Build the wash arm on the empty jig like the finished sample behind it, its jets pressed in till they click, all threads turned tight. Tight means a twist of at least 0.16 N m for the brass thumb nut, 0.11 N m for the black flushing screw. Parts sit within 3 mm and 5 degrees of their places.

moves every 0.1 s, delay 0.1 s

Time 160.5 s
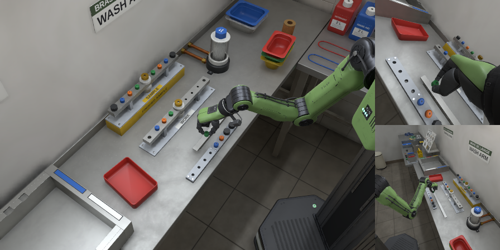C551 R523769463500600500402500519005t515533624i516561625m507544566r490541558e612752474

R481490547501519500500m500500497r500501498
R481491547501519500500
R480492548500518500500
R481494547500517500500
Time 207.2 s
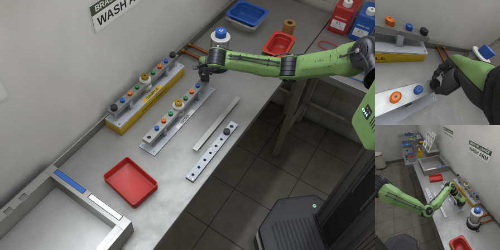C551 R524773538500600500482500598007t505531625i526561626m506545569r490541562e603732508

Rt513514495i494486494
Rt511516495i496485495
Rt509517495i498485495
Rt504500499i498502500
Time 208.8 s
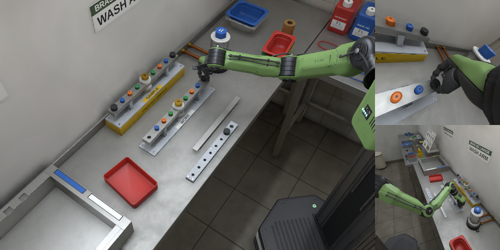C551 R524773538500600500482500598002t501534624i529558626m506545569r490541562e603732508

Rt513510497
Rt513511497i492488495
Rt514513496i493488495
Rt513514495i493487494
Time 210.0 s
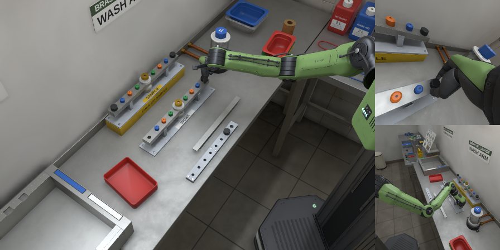C551 R524773538500600500482500598018t516523624i515568626m506545569r490541562e603732508

Rt484508500i515492500
Rt491509500i508491500
Rt502512499i500489498
Rt510514498i493486496
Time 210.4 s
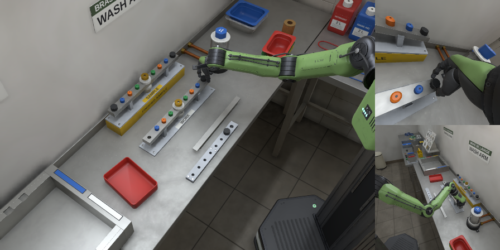C551 R524773538500600500482500598009t499529625i532562626m506545569r490541562e603732508

Rt512514498i492486495
Rt513508499i493489496
Ri493489496
Rt513509498i492489495
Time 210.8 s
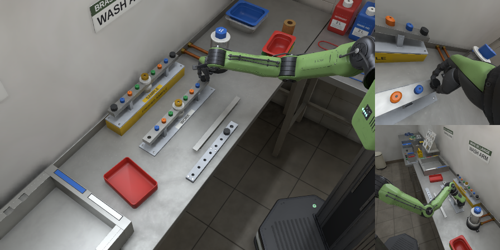C551 R524773538500600500482500598002t502534624i530558625m506545569r490541562e603732508

Rt513510497i492489495
Rt514512496i492489494
Rt514514495
Rt513515495i495487495
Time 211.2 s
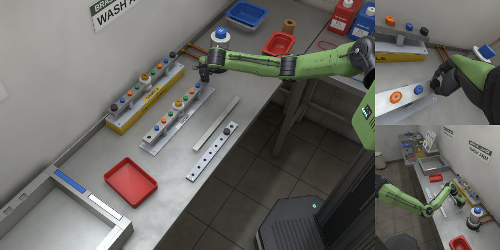C551 R524773538500600500482500598009t506529625i523561626m506545569r490541562e603732508

Rt511516495
hold
Rt504499500i498502500
Rt502496500i498505500
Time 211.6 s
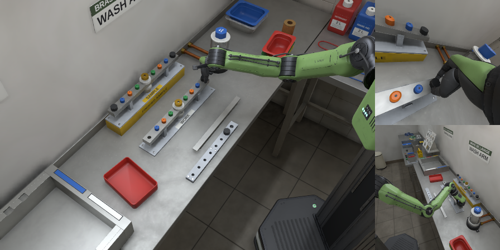C551 R524773538500600500482500598012t515527625i516564625m506545569r490541562e603732508

Rt500496500i499505500
Rt494498500i505503500
Rt487502500i513498500
Rt484507500i516493500
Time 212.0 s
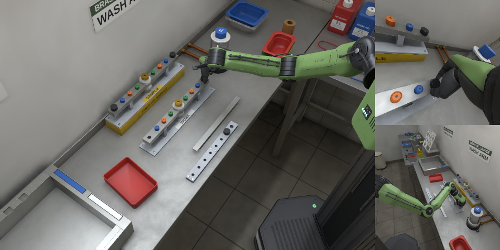C551 R524773538500600500482500598018t515523625i516569625m506545569r490541562e603732508

Rt488509500i512492500
Rt497510499i503490499
Rt507513499i495487497
Rt512515498i491485496
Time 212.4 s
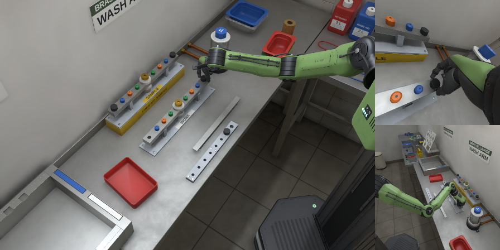C551 R524773538500600500482500598006t499531625i532560625m506545569r490541562e603732508

Rt513509499i493489496
Ri493489496
Rt513509498i493489495
Rt513510497i492489495
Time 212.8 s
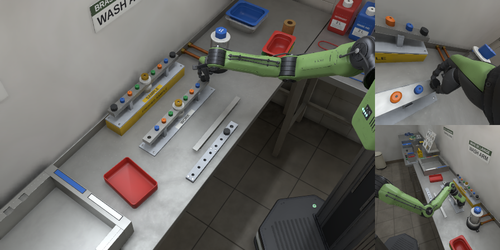C551 R524773538500600500482500598004t503533625i529558626m506545569r490541562e603732508

Rt514512496
Rt514513496i493488495
Rt513515495i494487494
Rt512516495
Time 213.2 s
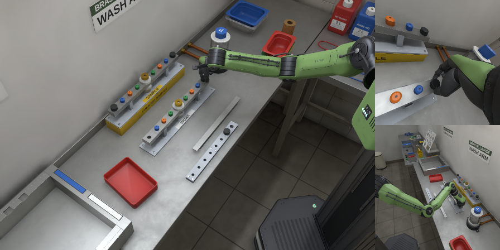C551 R524773538500600500482500598010t508528625i523562626m506545569r490541562e603732508

Rt510517495i497485495
Rt504500499i497501500
Rt502497499i498505500
Rt501496500
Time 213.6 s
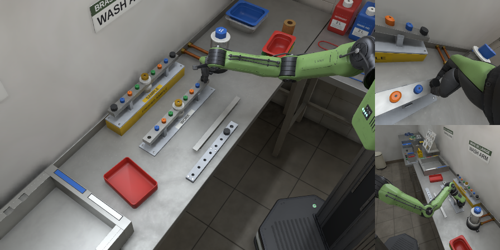C551 R524773538500600500482500598013t516527625i515564625m506545569r490541562e603732508

Rt497498500i504504500
R500500500t489501500i510500500
Rt484505500i515495500
Rt485508500i514492500
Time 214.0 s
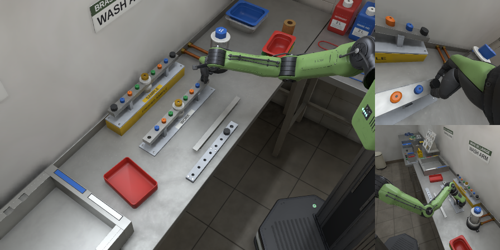C551 R524773538500600500482500598018t512523624i519569625m506545569r490541562e603732508

Rt494509500i507491500
Rt504512499i498489498
Rt511515498i492485495
Rt513510499i492488496
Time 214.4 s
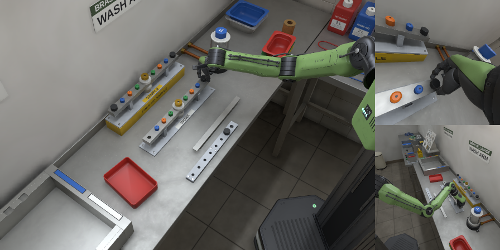C551 R524773538500600500482500598004t501533624i531558625m506545569r490541562e603732508

hold
Rt513509499i493489496
Rt513510498i493489495
Rt513511496i492488494
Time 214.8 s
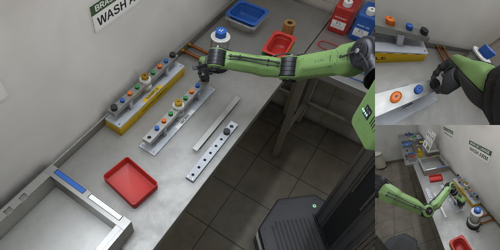C551 R524773538500600500482500598005t504533625i529559626m506545569r490541562e603732508

Rt513512495i492488494
Rt513514495i493487494
Rt513516495i495486495
hold
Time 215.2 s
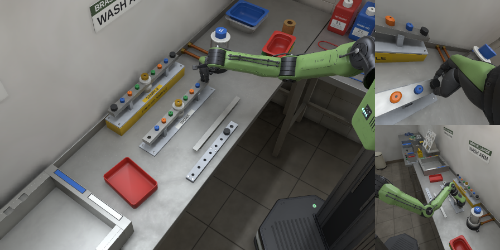C551 R524773538500600500482500598011t509528624i520563625m506545569r490541562e603732508

Rt505500499i497501500
Rt502498499i498503500
Rt502496500i499505500
Rt499497500i501504500
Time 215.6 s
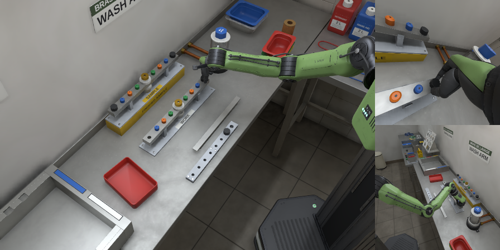C551 R524773538500600500482500598015t515525624i515565625m506545569r490541562e603732508

Rt493499500i508502500
Rt486504500i514497500
Rt484508500i515493500
Rt489509500i509491500
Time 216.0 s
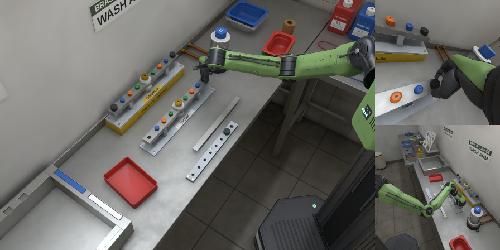C551 R524773538500600500482500598018t509524624i523568626m506545569r490541562e603732508

Rt499511500i501490499
Rt508514499i494486497
Rt512514498i492485495
Rt513509499i493489496
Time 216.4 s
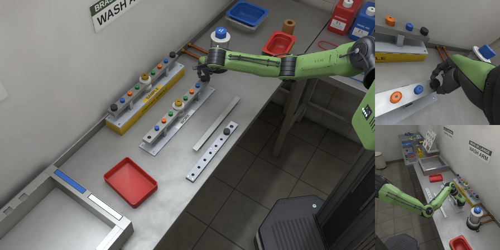C551 R524773538500600500482500598002t501534625i531558625m506545569r490541562e603732508

Ri493489495
Rt513508498i492489495
Rt513510497i492489495
Rt514511496i492488495
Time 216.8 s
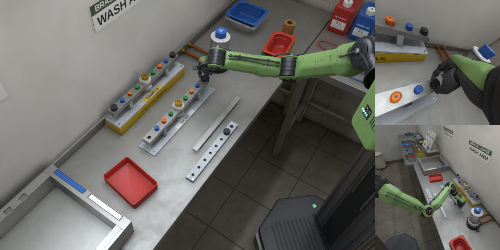C551 R524773538500600500482500598005t503532625i528559626m506545569r490541562e603732508

Rt514513496i493488495
Rt514515495
Ri496486495
Rt509517495
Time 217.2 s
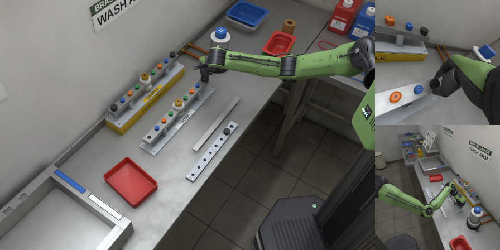C551 R524773538500600500482500598011t511527625i519563626m506545569r490541562e603732508

R499500499t503499500i497502500
Rt502496499i499505500
Ri500505500
Rt496498500i505503500
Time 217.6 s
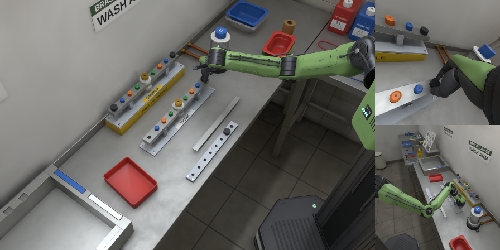C551 R524773538500600500482500598015t516525625i515565626m506545569r490541562e603732508

Rt488501500i512499500
Rt483506500i515495500
Rt485508500i513493500
Rt495510500i505491499
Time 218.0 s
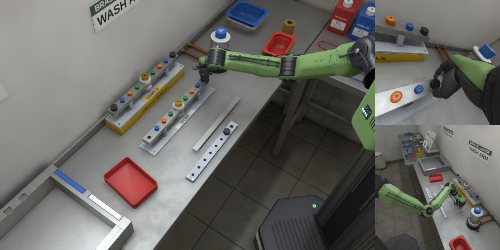C551 R524773538500600500482500598016t506525624i526566626m506545569r490541562e603732508

R500500500t505513499i496488497
Rt512515498i491485495
Rt513509499
Rt513508499i494489496
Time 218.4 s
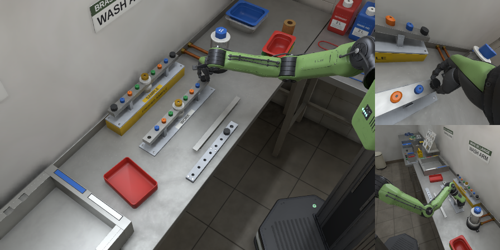C551 R524773538500600500482500598002t501534624i530558625m506545569r490541562e603732508

Ri494489496
Rt513510497i493489495
Rt514511497i492489495
Rt515513496i493488495
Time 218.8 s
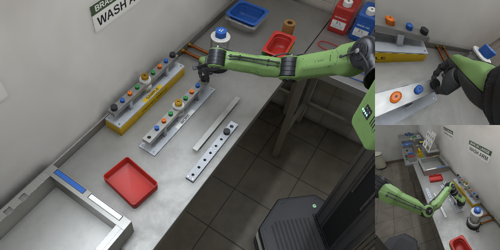C551 R524773538500600500482500598006t504531625i527560625m506545569r490541562e603732508

Ri494487495
Rt512516495i495486495
Rt510517495
Rt505500499i497501500
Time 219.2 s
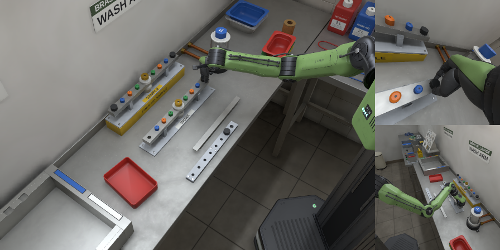C551 R524773538500600500482500598012t512527625i518563626m506545569r490541562e603732508

Rt503498499i499504500
Rt501496499i499505500
Rt498497500i502504500
Rt491500500i509501500
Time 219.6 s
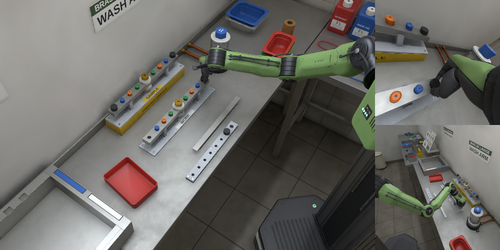C551 R524773538500600500482500598016t516524624i515567625m506545569r490541562e603732508

Rt485504500i515496500
Rt484508500i515492500
Rt491509500i508491500
Rt501512499i499489498
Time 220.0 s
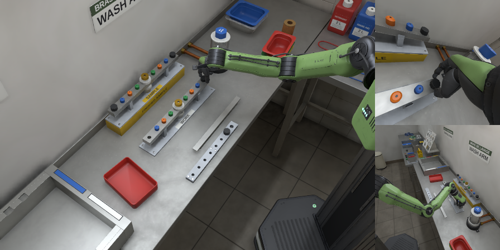C551 R524773538500600500482500598014t502526625i529565626m506545569r490541562e603732508

Rt510515499i493486496
Rt512514498i492486495
Rt513509499i493489496
Ri493489496
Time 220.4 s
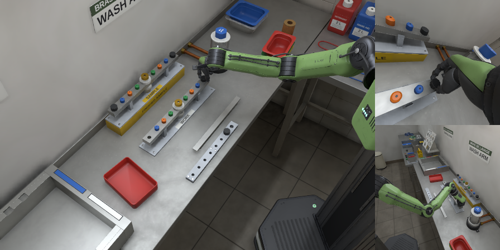C551 R524773538500600500482500598002t502534625i530558625m506545569r490541562e603732508

Rt513509498i492489495
Rt514510497i492489495
Rt514512496i492488494
Rt514513495i493487494
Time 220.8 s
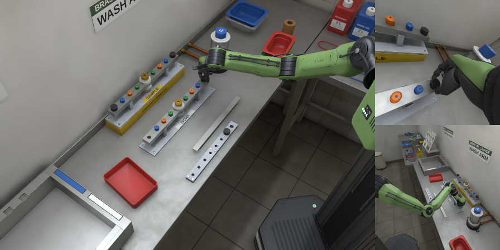C551 R524773538500600500482500598007t504531625i526560626m506545569r490541562e603732508

Rt513514495i495487495
Rt512516495i497486495
hold
Rt503499500i498503500
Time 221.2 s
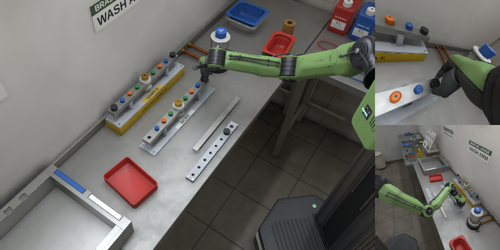C551 R524773538500600500482500598012t514527624i517563625m506545569r490541562e603732508

Rt501496500i498505500
Rt500496500i500505500
Rt494498500i506502500
Rt487502500i513498500
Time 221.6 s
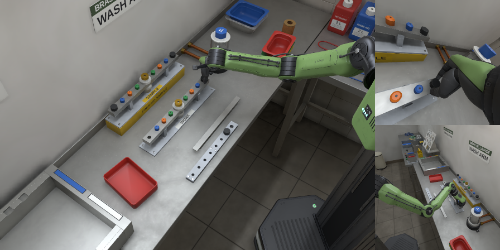C551 R524773538500600500482500598017t516524625i515568625m506545569r490541562e603732508

Rt483507500i515494500
Rt487509500i511492500
Rt497510499i503490499
Rt507513498i495487497
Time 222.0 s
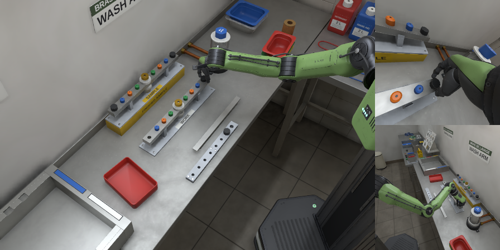C551 R524773538500600500482500598011t500528625i531563626m506545569r490541562e603732508

Rt512515497i491485495
Rt513508499i493489496
hold
Rt514509499i494489496
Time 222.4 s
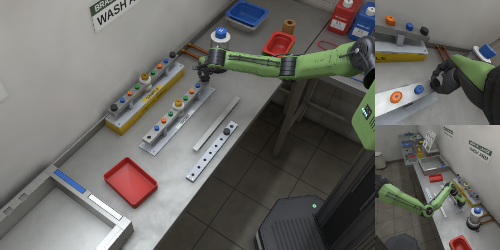C551 R524773538500600500482500598002t501534624i529558625m506545569r490541562e603732508

Rt514510497i493489495
Rt514511497i492489495
Rt514512496i492489495
Rt513514496i493487495
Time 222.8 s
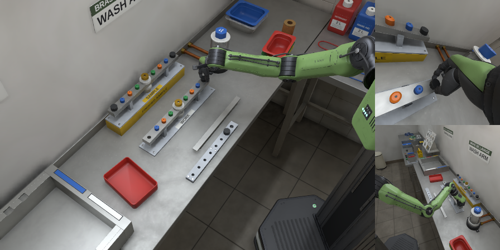C551 R524773538500600500482500598007t506531624i525560626m506545569r490541562e603732508

Rt512515495i495486495
Rt510516495
Rt504500499i498501499
Rt502497500i499505500
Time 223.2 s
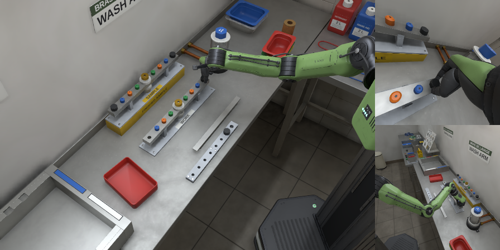C551 R524773538500600500482500598012t515527625i516563626m506545569r490541562e603732508

Rt501496500i499505500
Rt497498500i504503500
Rt489501500i510500500
Rt484505500i515495500
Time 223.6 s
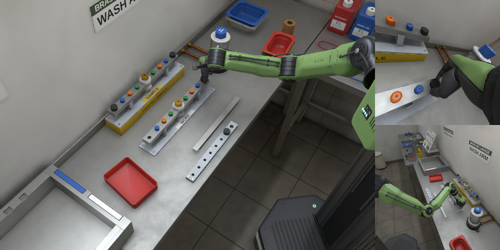C551 R524773538500600500482500598018t516523625i515568626m506545569r490541562e603732508

Rt485508500i514493500
Rt493509499i507491499
Rt504512499i498489498
Rt511515498i492485496
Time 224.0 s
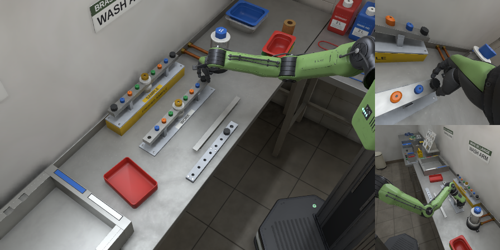C551 R524773538500600500482500598008t499530625i532561625m506545569r490541562e603732508

Rt513509499i492488496
Rt513509499
hold
Rt513510497i493489495
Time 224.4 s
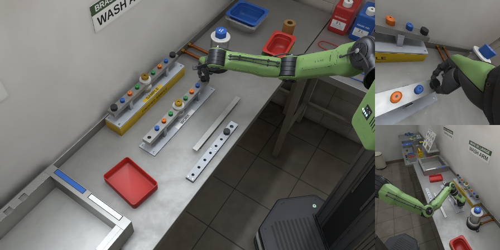C551 R524773538500600500482500598004t502533625i529559626m506545569r490541562e603732508

Rt514511497i492489495
Rt514512496i492488495
Rt513513496i493488495
Rt512515495
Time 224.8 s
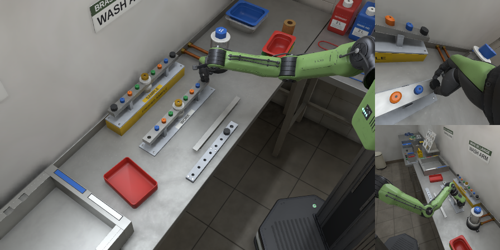C551 R524773538500600500482500598009t508529625i523562626m506545569r490541562e603732508

Rt511516495i497486495
Rt505500500i497501500
Rt503498500i498503500
Rt502496500i499505500
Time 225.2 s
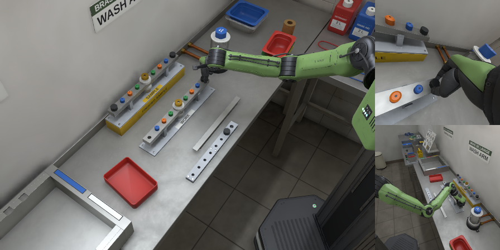C551 R524773538500600500482500598013t515527625i516564626m506545569r490541562e603732508

Rt499497499i501504499
R500501500t492499499i507501499
Rt485503500i513497500
Rt484507500i515493500
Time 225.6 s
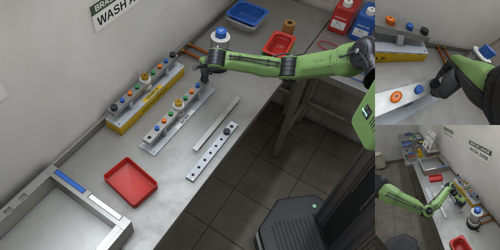C551 R524773538500600500482500598019t514523624i517569625m506545569r490541562e603732508

Rt490509500i510492500
Rt500511499i502490499
Rt508514499i494487497
Rt512515498i492485496
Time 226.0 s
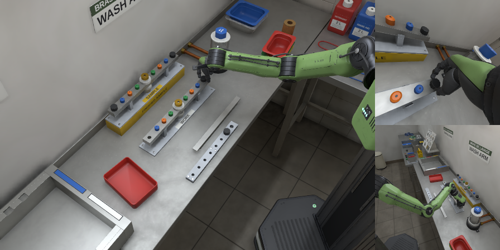C551 R524773538500600500482500598006t500532624i532560625m506545569r490541562e603732508

Rt513509499i493489496
Ri493489496
Rt513509498i492489495
Rt513510497i492489495
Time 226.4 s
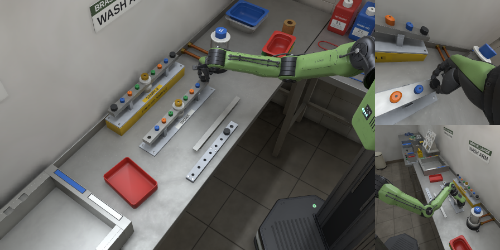C551 R524773538500600500482500598004t503533625i529559626m506545569r490541562e603732508

Rt514512496i493488494
Rt514513496i494488495
Rt513514495i495487495
Rt511515495i495486495
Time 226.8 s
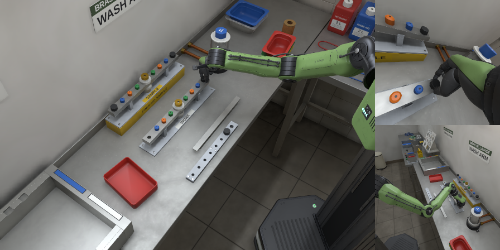C551 R524773538500600500482500598010t509529625i522562625m506545569r490541562e603732508

hold
Rt503499500i498502500
Rt501496499i499505500
Ri500505500
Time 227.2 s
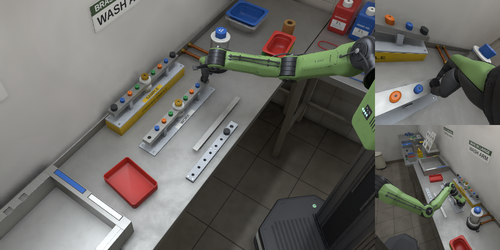C551 R524773538500600500482500598013t516527625i515564625m506545569r490541562e603732508

Rt496498500i505503500
Rt488501500i512499500
Rt483506500i515494500
Rt485508500i513493500
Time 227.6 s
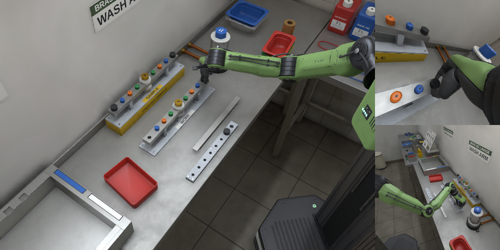C551 R524773538500600500482500598018t512523624i520568626m506545569r490541562e603732508

Rt495510500i505491499
Rt505513499i496488497
Rt512515498i491485495
Rt513509499i492488496
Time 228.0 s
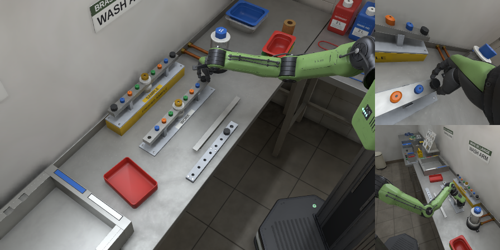C551 R524773538500600500482500598003t500533624i531558625m506545569r490541562e603732508

Rt513508499i493489496
Rt514509499
Rt513510497i493489495
Rt514512497i493489495
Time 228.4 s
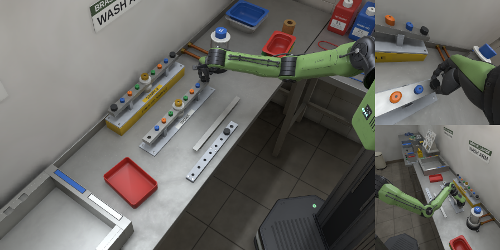C551 R524773538500600500482500598005t503532625i528559625m506545569r490541562e603732508

Rt514512496i493489495
Rt514513496i494489495
Rt514514495
Rt515515496i497487496
